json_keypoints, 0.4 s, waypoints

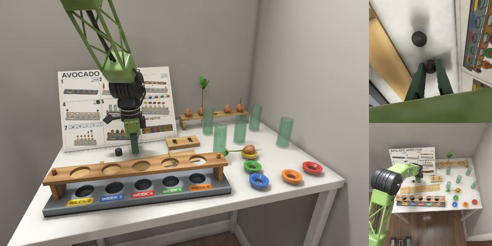R 927 76 3, 0 -1 -100, 89 46 0, 22. Base. Camera 323 -251 402, 89 21 -40, 23 -97 -1
{"arm": {"points": [926.5, 76.5, 123.3, 907.9, 66.1, 3.3, 945.4, 85.8, 3.3]}, "base": [0.0, 0.0, 0.000]}

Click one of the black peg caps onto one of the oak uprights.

{"arm": {"points": [881.1, -58.3, 185.2, 867.8, -66.5, 65.2, 894.7, -51.1, 65.2]}, "base": [-0.1, -0.2, 0.000]}
